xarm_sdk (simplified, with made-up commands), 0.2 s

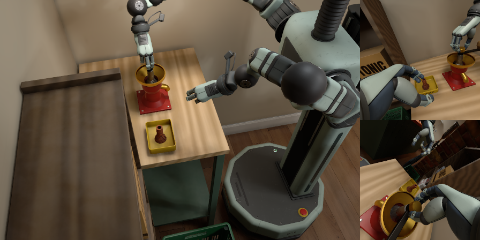R 569 -209 1008, 0 0 -100, 0 100 0, 22, tips 12 21 105, 20 55 105, 5 55 105, -8 36 47. L 433 -9 1024, 14 -55 -82, -97 -23 -1, 42, tips 13 -12 104, 20 -66 105, 5 -66 105, -9 -34 55. Base. Camera 623 716 1833, -11 -61 -78, -98 20 -2
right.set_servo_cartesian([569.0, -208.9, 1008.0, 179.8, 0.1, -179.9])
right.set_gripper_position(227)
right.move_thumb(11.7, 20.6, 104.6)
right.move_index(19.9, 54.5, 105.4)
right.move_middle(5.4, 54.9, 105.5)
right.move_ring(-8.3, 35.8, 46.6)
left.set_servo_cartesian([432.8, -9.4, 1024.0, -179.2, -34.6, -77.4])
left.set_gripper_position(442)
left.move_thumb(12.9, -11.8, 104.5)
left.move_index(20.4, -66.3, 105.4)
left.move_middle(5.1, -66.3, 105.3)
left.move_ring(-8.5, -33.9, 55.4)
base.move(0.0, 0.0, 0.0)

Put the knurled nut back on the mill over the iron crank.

right.set_servo_cartesian([569.2, -209.4, 1007.1, 179.8, 0.1, -203.4])
right.set_gripper_position(210)
right.move_thumb(11.7, 21.6, 104.6)
right.move_index(19.9, 53.5, 105.4)
right.move_middle(5.3, 53.2, 105.3)
right.move_ring(-8.3, 35.3, 47.0)
left.set_servo_cartesian([432.8, -9.7, 1024.0, -179.2, -34.6, -77.4])
left.move_thumb(13.0, -11.7, 104.5)
left.move_index(20.3, -66.3, 105.4)
left.move_middle(5.1, -66.4, 105.3)
left.move_ring(-8.5, -33.9, 55.5)
base.move(-0.1, 0.2, 0.0)
